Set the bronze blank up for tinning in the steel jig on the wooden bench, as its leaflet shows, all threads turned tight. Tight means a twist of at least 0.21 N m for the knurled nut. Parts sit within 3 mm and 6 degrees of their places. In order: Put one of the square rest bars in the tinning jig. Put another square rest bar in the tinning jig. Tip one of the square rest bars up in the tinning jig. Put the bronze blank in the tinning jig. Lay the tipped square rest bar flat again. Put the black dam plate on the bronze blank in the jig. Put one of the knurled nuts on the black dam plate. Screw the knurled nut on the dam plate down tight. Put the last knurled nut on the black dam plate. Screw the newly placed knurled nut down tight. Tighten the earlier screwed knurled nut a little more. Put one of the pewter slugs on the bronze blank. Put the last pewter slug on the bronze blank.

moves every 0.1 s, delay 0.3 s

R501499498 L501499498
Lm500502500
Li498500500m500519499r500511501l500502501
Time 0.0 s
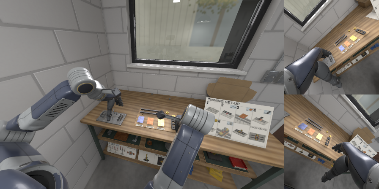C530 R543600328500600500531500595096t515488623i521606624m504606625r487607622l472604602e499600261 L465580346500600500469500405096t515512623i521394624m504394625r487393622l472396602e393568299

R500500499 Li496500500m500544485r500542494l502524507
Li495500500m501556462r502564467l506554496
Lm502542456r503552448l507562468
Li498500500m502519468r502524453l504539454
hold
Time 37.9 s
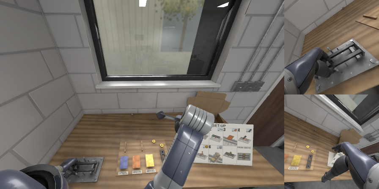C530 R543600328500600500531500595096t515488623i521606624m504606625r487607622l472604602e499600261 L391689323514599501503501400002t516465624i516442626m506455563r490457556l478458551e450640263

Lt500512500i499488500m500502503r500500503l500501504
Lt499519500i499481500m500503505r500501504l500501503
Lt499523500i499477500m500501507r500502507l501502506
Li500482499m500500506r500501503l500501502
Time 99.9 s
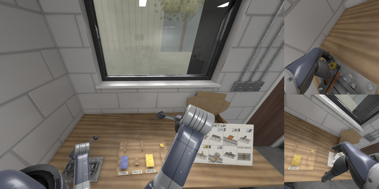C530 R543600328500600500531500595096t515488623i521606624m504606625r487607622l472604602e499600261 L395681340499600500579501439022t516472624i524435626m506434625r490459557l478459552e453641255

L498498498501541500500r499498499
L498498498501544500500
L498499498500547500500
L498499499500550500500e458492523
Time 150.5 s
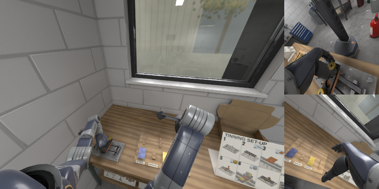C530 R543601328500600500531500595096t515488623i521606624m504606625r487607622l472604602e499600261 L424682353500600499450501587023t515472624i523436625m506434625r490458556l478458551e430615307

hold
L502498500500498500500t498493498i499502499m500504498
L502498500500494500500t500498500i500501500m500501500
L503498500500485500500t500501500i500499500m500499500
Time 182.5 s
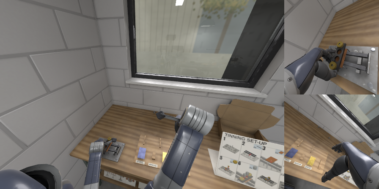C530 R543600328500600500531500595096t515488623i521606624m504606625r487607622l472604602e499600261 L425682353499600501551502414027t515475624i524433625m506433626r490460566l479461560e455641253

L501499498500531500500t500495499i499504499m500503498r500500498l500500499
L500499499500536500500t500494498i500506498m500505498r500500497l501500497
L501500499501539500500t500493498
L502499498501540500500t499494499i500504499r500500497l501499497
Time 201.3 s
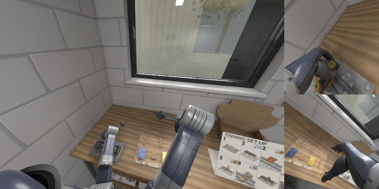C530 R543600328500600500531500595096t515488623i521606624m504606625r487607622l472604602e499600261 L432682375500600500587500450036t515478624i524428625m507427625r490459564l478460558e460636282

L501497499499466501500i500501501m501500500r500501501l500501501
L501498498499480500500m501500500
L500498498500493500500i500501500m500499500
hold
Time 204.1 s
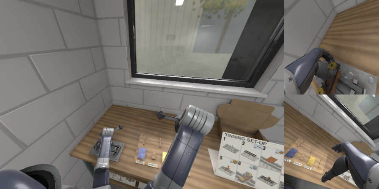C530 R543600328500600500531500595096t515488623i521606624m504606625r487607622l472604602e499600261 L430682376500600500549500413023t516472624i524433625m506434625r490459557l478459551e456638275

L500499499t496490497m500506498r499499499
L500499499500501500500
hold
hold
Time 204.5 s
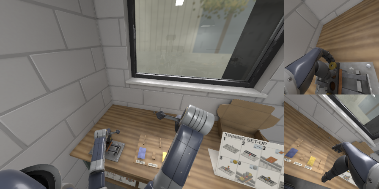C530 R543600328500600500531500595096t515488623i521606624m504606625r487607622l472604602e499600261 L431682376499600501526501403023t516472624i523434625m507434626r490458556l478458551e454639274

Lt496486496i500503499m500507497l500500501
Lt497477492i499508498m500512495r500500501
L500499499500502500500t498471489i499511497m499514494
L500499499500510500500m499514494
L500499499500518500500t500470489i498511497m499515494r500499499
L500499499501514500500i498511497m500515494
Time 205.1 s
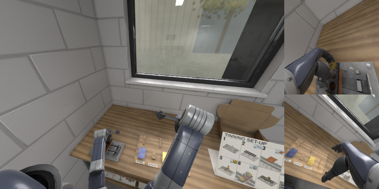C530 R543600328500600500531500595096t515488623i521606624m504606625r487607622l472604602e499600261 L431682376500600501526501403022t516472624i524435624m507434625r490458556l478458551e454639274

hold
L501499499500501500500
hold
L501499500500502500500
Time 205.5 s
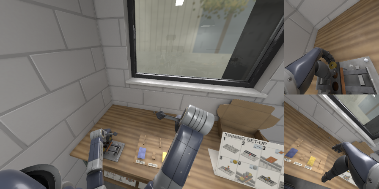C530 R543600328500600500531500595096t515488623i521606624m504606625r487607622l472604602e499600261 L430682376500600501508501400021t516471624i524435625m505435625r490457556l478458551e453638275

L501499500500508500500
L501499499500513500500t497472488l501500499
L502499499500510500500
hold
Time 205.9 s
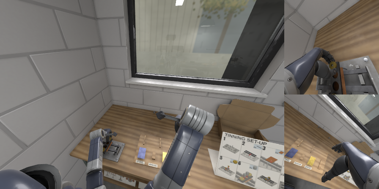C530 R543600328500600500531500595096t515488623i521606624m504606625r487607622l472604602e499600261 L430682376500600501506501400021t517471624i524434625m505435625r490457556l478458551e452638276

hold
Lt494472489m500513495
L502499499500502500500
L502499499500507500500
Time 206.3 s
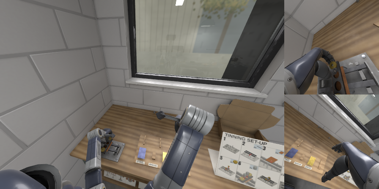C530 R543600328500600500531500595096t515488623i521606624m504606625r487607622l472604602e499600261 L430682376500600501495501400021t518470624i524434625m505436625r490457556l478458551e452638276

L502499499500511500500
L502499499500508500500t493473489
hold
hold
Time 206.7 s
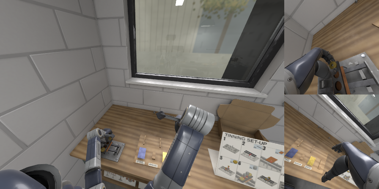C530 R543600328500600500531500595096t515488623i521606624m504606625r487607622l472604602e499600261 L430682376500600501489501401021t518470624i524434625m505436625r490457556l478458551e451638278

Lt494480493i499510497m501509496
Lt497493498i500503499m501503499
Lt500501500i500499500m500499500
Lt500502500i500498500m500498500
Lt499503500i500497500m500497500
Lt499503500i500496500m500497500
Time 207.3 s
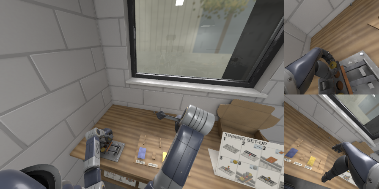C530 R543600328500600500531500595096t515488623i521606624m504606625r487607622l472604602e499600261 L430682376500600501485501401023t519472624i524433625m504436625r490457556l478458551e451637278

Lt498505500i500497500m501495500r500502504l500502504
Lt498503500i500499500l500501503
Lt498502500m501497500r500502507l501502506
L500499499t498500500m501499500r500500504l501501503
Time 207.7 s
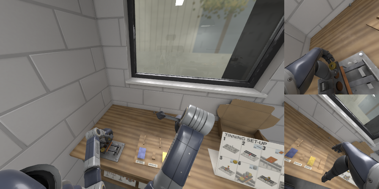C530 R543600328500600500531500595096t515488623i521606624m504606625r487607622l472604602e499600261 L431682376500600501484501401029t518475624i524429625m504432626r490457556l478458551e451637278

L500496499r500500502l500500502
L501485500t499500500r500500502l500500502
L502471503500498500500r500500502
L504461513500491500500
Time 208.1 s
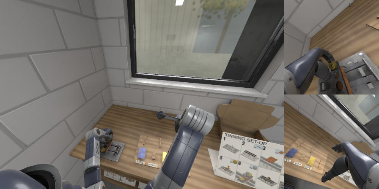C530 R543600328500600500531500595096t515488623i521606624m504606625r487607622l472604602e499600261 L431682376500600501484501401034t516477624i524429625m506428626r490459562l478460556e451637278

L506458524500484500500r500500502l500500502
L508459534500478500500
L509462539500475500500l501500501
L510464541500474500500r500501501
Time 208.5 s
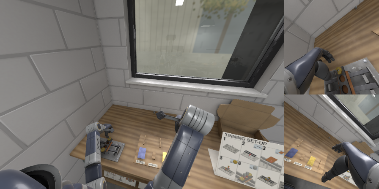C530 R543600328500600500531500595096t515488623i521606624m504606625r487607622l472604602e499600261 L432666382500600501498501400034t515477624i524429625m506428626r490459564l478461558e451635284

L510465540500473500500
L509466537501474501500
L508469533501477501500
L506477524500484500500
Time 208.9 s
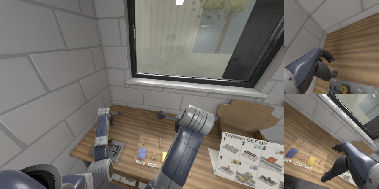C530 R543600328500600500531500595096t515488623i521606624m504606625r487607622l472604602e499600261 L436651400500600500537500407034t515477624i524429625m506428626r490460566l479461559e455625302

L504485514500490500500
L501493505
L501497500501499500500
hold
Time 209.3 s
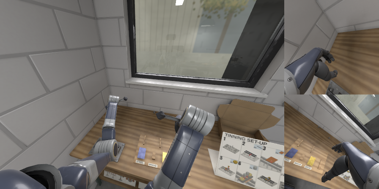C530 R543600327500600500531500595096t515488623i521606624m504606625r487607622l472604602e499600260 L438641411500600500560500420034t515477624i524429625m506428626r490460566l479460559e458612314

L501499498
hold
R501503499e501504501 L501503498e503502501
R501510498e500510501 L500510498e503509501
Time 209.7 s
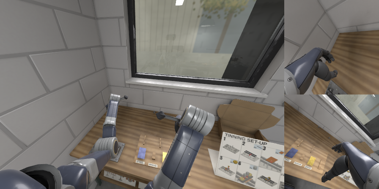C530 R543600327500600500531500595096t515488623i521606624m504606625r487607622l472604602e499600261 L438640412500600501560501420034t515477624i524429625m506428626r490460566l479460559e458612315

R501517498e500517501 L501516499e501516501
R500522499e501522500 L501521499e499520501
R500525499e501524499 L500524499e499521500
R501524498e501523499 L500524498e500521500
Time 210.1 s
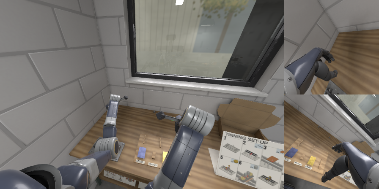C530 R543601327500600500531500595096t515488623i521606624m504606625r487607622l472604602e499601261 L438641412500600501560501420034t515477624i524429625m506428626r490460566l479460559e459612315

R501520498e501521501 L501520498e500519501
R501520498e501520501 L501519498e500519501
R501520498e500519501 L501518498e500519501
R501519498e500519501 L501519498e500519501
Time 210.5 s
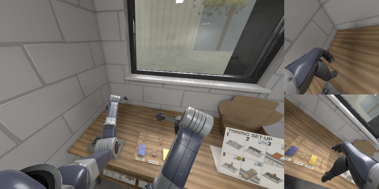C530 R543602327500600500531500595096t515488623i521606624m504606625r487607622l472604602e499602260 L438642412500600501560501420034t515477624i524429625m506428626r490460566l479460559e459612314

R501518499e501519502 L501518499e500518502
R501519499e501519502 L500518499e500518502
R500518499e500519502 L500516499e500518502
R500513498e499515504 L501513498e500517502
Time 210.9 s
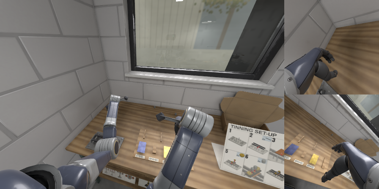C530 R543602327500600500531500595096t515488623i521606624m504606625r487607622l472604602e499602260 L438642412500600501560501420034t515477624i524429625m506428626r490460566l479460559e459612314

R501506498e500508503 L501506498e500510502
hold
hold
hold
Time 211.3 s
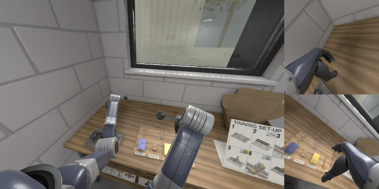C530 R543600327500600500531500595096t515488623i521606624m504606625r487607622l472604602e499600261 L438640412500600501560501420034t515477624i524429625m506428626r490460566l479460559e459612315

hold
hold
B502500496
B508499485
B515498472
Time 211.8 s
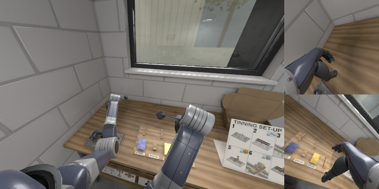C530 R543600327500600500531500595096t515488623i521606624m504606625r487607622l472604602e499600261 L438640412500600501560501420034t515477624i524429625m506428626r490460566l479460559e459612315

B521497459
B527495448
B532494439
B535494433
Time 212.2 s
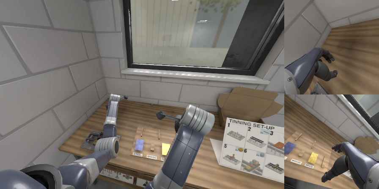C530 R544600328500600500531500595096t515488623i521606624m504606625r487607622l472604602e501600263 L438640413500600501560501420034t515477624i524429625m506428626r490460566l479460559e462611318

B537494429
B538493427
B538493427
B536493431
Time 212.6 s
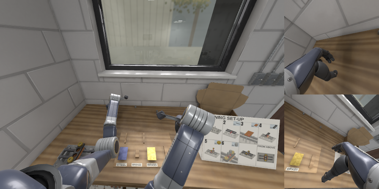C530 R544600328500600500532500595096t515488623i521606624m504606625r487607622l472604602e501600263 L438641412500600501560501420034t515477624i524429625m506428626r490460566l479460559e463611318

B533494437
B528495445
B523496455
B517497467
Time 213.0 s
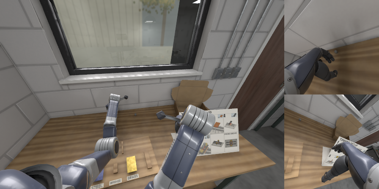C530 R543600327500600500531500595096t515488623i521606624m504606625r487607622l472604602e501600261 L438641412500600500560501420034t515477624i524429625m506428626r490460566l479460559e462612316

B511499480
B504500492
hold
hold
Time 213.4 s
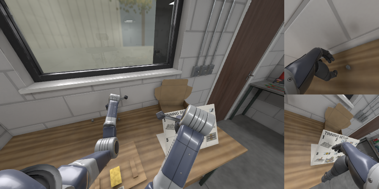C530 R543600327500600500531500595096t515488623i521606624m504606625r487607622l472604602e498600260 L437640412499600501560501420034t515477624i524429625m506428626r490460566l479460559e459612314

hold
hold
hold
hold
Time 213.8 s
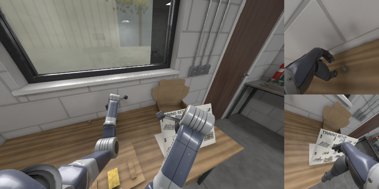C530 R543600327500600500531500595096t515488623i521606624m504606625r487607622l472604602e499600261 L438640412500600501560501420034t515477624i524429625m506428626r490460566l479460559e459612315

hold
hold
hold
L503516500m500501500
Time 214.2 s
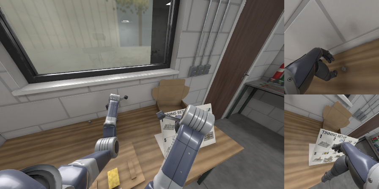C530 R543600327500600500531500595096t515488623i521606624m504606625r487607622l472604602e499600260 L438640412500600501560501420034t515477624i524429625m506428626r490460566l479460559e459612315

L505533502t500494499i500503500m500504499r500500499
L505543502t500498500i500502500m500503500r500499500
L504543501t500494499i500503499m500503499r500500499
L502535499t500501501i500501500m501500500r500500501
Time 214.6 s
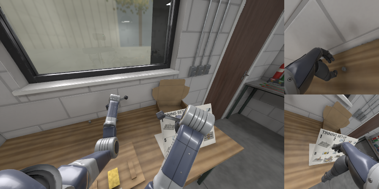C530 R543600327500600500531500595096t515488623i521606624m504606625r487607622l472604602e499600261 L439646413500600500560501420034t515477624i524429625m506429626r490460566l479460559e459613314

L501521499m500499500
L501509499i500499501
hold
hold
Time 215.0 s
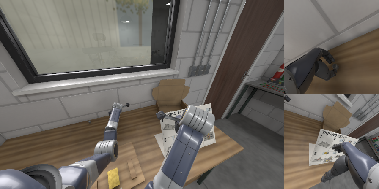C530 R543600327500600500531500595096t515488623i521606624m504606625r487607622l472604602e499600261 L440663413500600500560500420027t515474624i524432625m506432625r490460566l479461559e458614312

L500498498
hold
Lr500500499
hold
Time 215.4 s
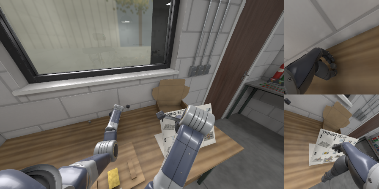C530 R543600327500600500531500595096t515488623i521606624m504606625r487607622l472604602e499600261 L440664413500600501560501420030t515475625i524431626m506431625r490460567l479461559e458615312

hold
Lt500494500i500506500m500505500
hold
Lt500494500i500506500m500505500
Lt500495500i500506500m500505500
Lt500495500i500506500m500505500
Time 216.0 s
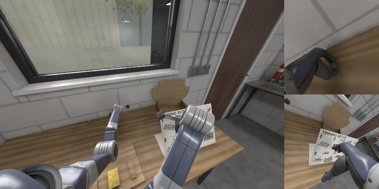C530 R543600327500600500531500595096t515488623i521606624m504606625r487607622l472604602e499600261 L440664413500600501560501420022t515471625i524435626m506434625r490460566l479461559e458615312

Lt500499499i500502499m500505500
Lt500496498i499503498m500501499
Lt501491497i499504498m500502498r500500498l500500498
L501491499m500501499r500500497
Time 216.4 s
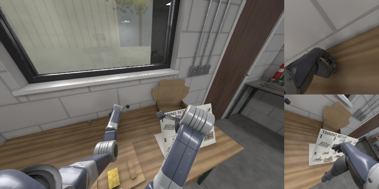C530 R543600327500600500531500595096t515488623i521606624m504606625r487607622l472604602e499600261 L440664413500600501560501420015t515469625i524439626m506438626r490460566l479461559e458615312

L501476499t501492498l500500497
L499460498501499501500m500502499r500500497
L497449495500497501500m500503499r500500497l500500498
L487453489500490500500i499505499l500499498
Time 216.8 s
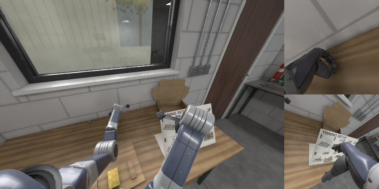C530 R543600327500600500531500595096t515488623i521606624m504606625r487607622l472604602e499600261 L440660413500600501560501420015t515468624i524439625m506438625r490460563l479460557e458614312

L470468479500478500500r500500497l501499498
L459484473500471500500r500499498l501499498
L457494472500469500500r500499498l500499498
L463498475500473500500
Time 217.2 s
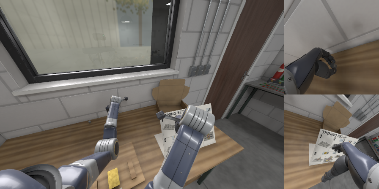C530 R543600327500600500531500595096t515488623i521606624m504606625r487607622l472604602e499600261 L433642409499600501573502432014t515468624i524439626m506438625r490460560l479460555e458613314

L475499483500482500500
L487499490499490501500m500503498r500499499
L495499495
L499499498500499500500
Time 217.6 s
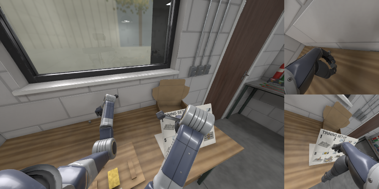C530 R543600327500600500531500595096t515488623i521606624m504606625r487607622l472604602e499600261 L418640399499600502593501464014t515468624i524439626m506438625r490459558l478459553e456613314

hold
hold
L501498499 B499499503
B494497511
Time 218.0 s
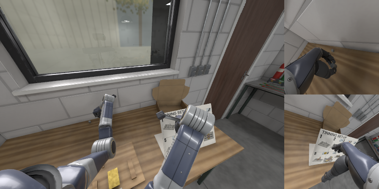C530 R543600327500600500531500595096t515488623i521606624m504606625r487607622l472604602e499600261 L416640398499600501595502468014t515468624i524439626m506438625r490458558l478459553e455613314

B488493523
B482489535
B476486546
B471483556
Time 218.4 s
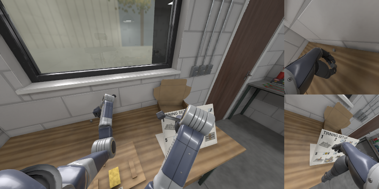C530 R543601327500600499531501595096t515488623i521606624m504606625r487607622l472604602e499600259 L416641398498600500595502468014t515468624i524439626m506438625r490458558l478459553e455612313

B468480563
B466478569
B464477573
B463476575
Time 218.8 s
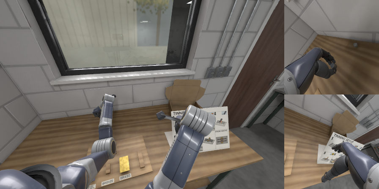C530 R543600327500600500531500595096t515488623i521606624m504606625r487607622l472604602e499600260 L416640398499600501595501468014t515468624i524439626m506438625r490458558l478459553e456613314

B462476575
B463477573
B466479568
B469481562
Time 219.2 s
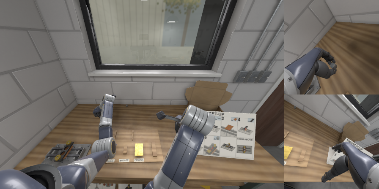C530 R543600327500600500531500595096t515488623i521606624m504606625r487607622l472604602e499600261 L416640398499600501595501468014t515468624i524439626m506438625r490458558l478459553e455612314

B473483554
B478486545
B483490534
B489494522
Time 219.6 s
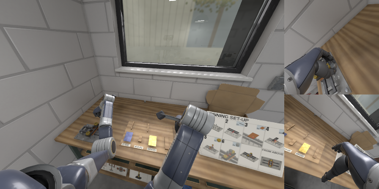C530 R543600328500600500531500595096t515488623i521606624m504606625r487607622l472604602e499600262 L416640399499600501595501468014t515468624i524439626m506438625r490458558l478459553e455612315

B495497510
hold
hold
hold
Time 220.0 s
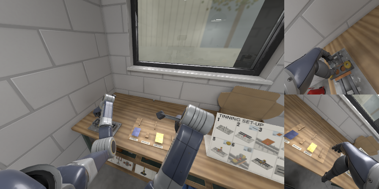C530 R543600328500600500532500595096t515488623i521606624m504606625r487607622l472604602e499600262 L416640399499600501595501468014t515468624i524439626m506438625r490458558l478459553e455612316

hold
hold
hold
hold
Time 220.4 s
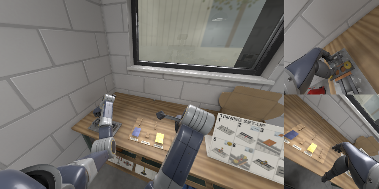C530 R543600327500600500531500595096t515488623i521606624m504606625r487607622l472604602e499600260 L416640398499600501595502468014t515468624i524439626m506438625r490458558l478459553e455612314

L501499499
hold
L501499499
L505506502
